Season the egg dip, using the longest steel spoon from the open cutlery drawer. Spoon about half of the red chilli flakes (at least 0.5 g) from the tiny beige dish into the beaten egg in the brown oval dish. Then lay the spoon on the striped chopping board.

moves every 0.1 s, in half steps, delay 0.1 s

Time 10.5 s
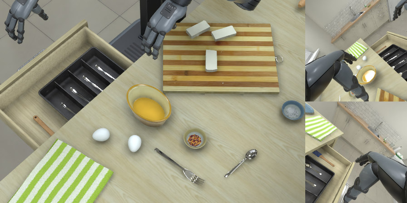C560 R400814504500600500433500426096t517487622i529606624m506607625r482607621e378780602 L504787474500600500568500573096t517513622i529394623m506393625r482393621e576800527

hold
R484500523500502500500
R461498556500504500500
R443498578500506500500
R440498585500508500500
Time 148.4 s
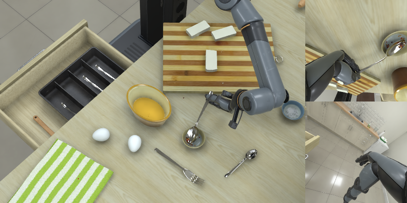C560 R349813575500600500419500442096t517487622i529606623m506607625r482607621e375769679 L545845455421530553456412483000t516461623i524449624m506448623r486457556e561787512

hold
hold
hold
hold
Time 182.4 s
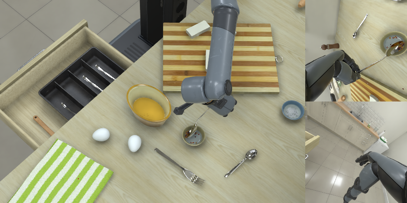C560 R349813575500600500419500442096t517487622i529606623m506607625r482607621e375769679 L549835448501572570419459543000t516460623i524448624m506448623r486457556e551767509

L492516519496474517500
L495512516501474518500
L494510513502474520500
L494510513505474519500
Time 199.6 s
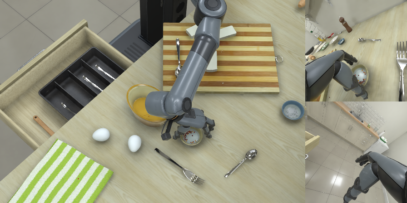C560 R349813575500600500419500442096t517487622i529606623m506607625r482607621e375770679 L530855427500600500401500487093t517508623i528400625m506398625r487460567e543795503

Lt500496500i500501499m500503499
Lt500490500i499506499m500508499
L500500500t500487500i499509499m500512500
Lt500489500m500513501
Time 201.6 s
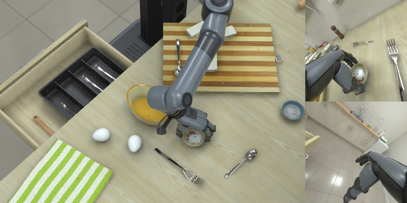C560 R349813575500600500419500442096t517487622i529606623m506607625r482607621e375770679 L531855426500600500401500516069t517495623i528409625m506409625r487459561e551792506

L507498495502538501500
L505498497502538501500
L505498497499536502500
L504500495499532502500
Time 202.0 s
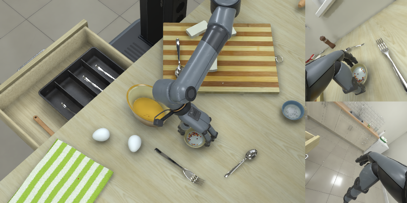C560 R349813575500600500419500442096t517487622i529606623m506607625r482607621e375770679 L532855425500600500410500543069t517495623i528409625m506409625r487459561e558788510

L504500495500528500500
L502498497500522500500
L502498497500516500500
L500500500500510500500
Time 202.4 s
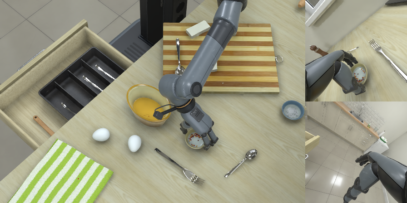C560 R349813575500600500419500442096t517487622i529606623m506607625r482607621e375770679 L532855424500600500420500560069t517495623i528409625m506409625r487459561e561785512

hold
hold
Lt501497500m500502500
Lt500499500i500501500m500501500
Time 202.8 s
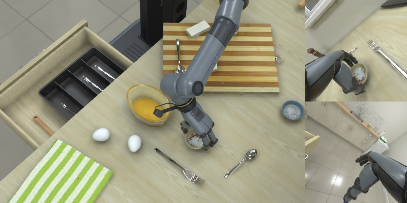C560 R349813575500600500419500442096t517487622i529606623m506607625r482607621e375770679 L532855424500600500422500563069t517495623i528409625m506409625r487459561e561784512

Lt500501500i500499500m500499500
Lt500501500i500498500m500498500
Lt500502500i500497500m500498500
Lt500503500i500497500m500497500
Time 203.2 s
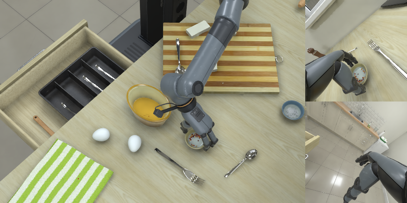C560 R349813575500600500419500442096t517487622i529606623m506607625r482607621e375770679 L532855424500600500422500562072t517497623i528408625m506408625r487459561e561784512

Lt500507500i501495500m500494500r500500501
Lt500508500i501494500m500493500r500501503
Lm500496500r500501504
Li500498500
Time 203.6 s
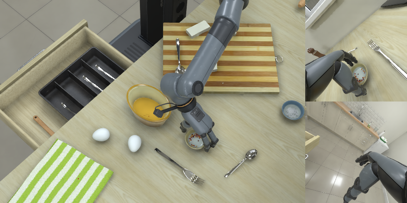C560 R349813575500600500419500442096t517487622i529606623m506607625r482607621e375770679 L532855424500600500422500562086t517504623i528402625m506401625r487460563e561784512

Lr500500502
Lr500500502
hold
hold
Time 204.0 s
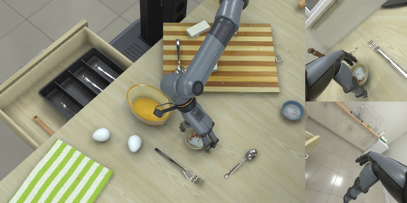C560 R349813575500600500419500442096t517487622i529606623m506607625r482607621e375770679 L532855424500600500422500562088t517506623i528401625m506401625r487460566e561784512

L501484498
L501468498
L500450500
L500436503499500502500
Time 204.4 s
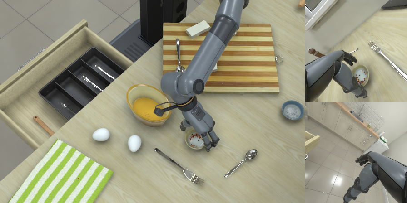C560 R349813575500600500419500442096t517487622i529606623m506607625r482607621e375770679 L533851424500600500422500562088t517506623i528401625m506401625r487460567e562782513

L505424509498500503500
L512420520496500505500
L522422533491500508500
L529428544487500513500
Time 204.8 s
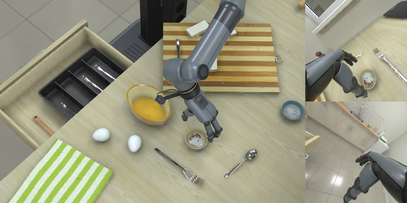C560 R349813575500600500419500442096t517487622i529606623m506607625r482607621e375770679 L534834427497600497422500563088t517506623i528401625m506401625r487460567e566769520

L533430552487500513500
L530436549488500511500
L519460531493500509500
hold
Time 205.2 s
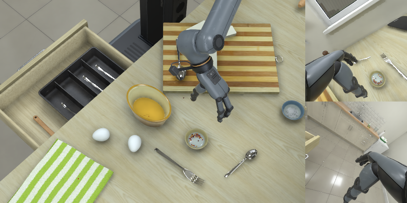C560 R349813576500600500419500442096t517487622i529606623m506607625r482607621e375770679 L541820437489599487422500562088t517506623i528401625m506401625r487460567e567748535

hold
hold
hold
hold
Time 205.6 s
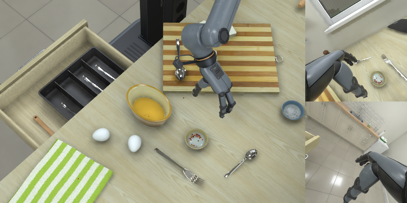C560 R349813575500600500419500442096t517487622i529606623m506607625r482607621e375770679 L541820437488598487422498562088t517506623i528401625m506401625r487460567e567748535

L500496503
L500496503
hold
hold
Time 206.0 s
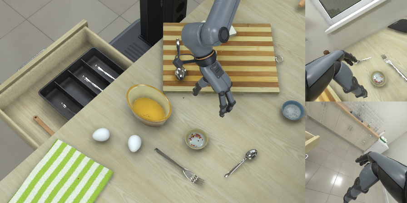C560 R349813575500600500419500442096t517487622i529606623m506607625r482607621e375770679 L541820437488598487422498562088t517506623i528401625m506401625r487460567e567747536

L500500500
hold
hold
hold
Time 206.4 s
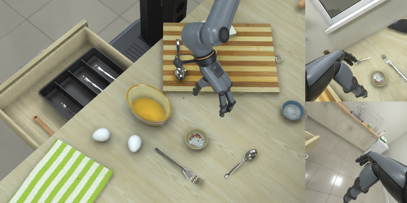C560 R349813575500600500419500442096t517487622i529606623m506607625r482607621e375770679 L541820437488598487422498562088t517506623i528401625m506401625r487460567e567747535

hold
hold
hold
hold
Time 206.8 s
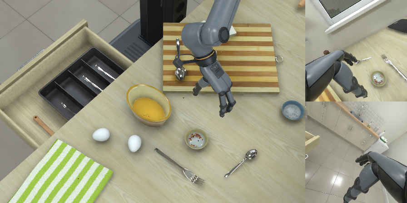C560 R349813575500600500419500442096t517487622i529606623m506607625r482607621e375770679 L541820437488598487422498562088t517506623i528401625m506401625r487460567e567747535

hold
hold
hold
hold
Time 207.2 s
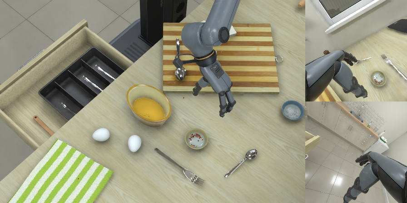C560 R349813575500600500419500442096t517487622i529606623m506607625r482607621e375770679 L541820437488598487422498562088t517506623i528401625m506401625r487460567e567747535

hold
hold
hold
hold
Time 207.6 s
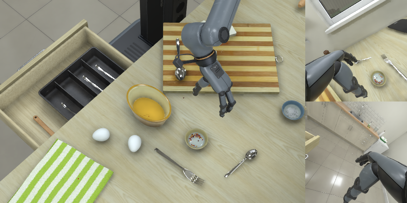C560 R349813575500600500419500442096t517487622i529606623m506607625r482607621e375770679 L541820437488598487422498562088t517506623i528401625m506401625r487460567e567747535

done
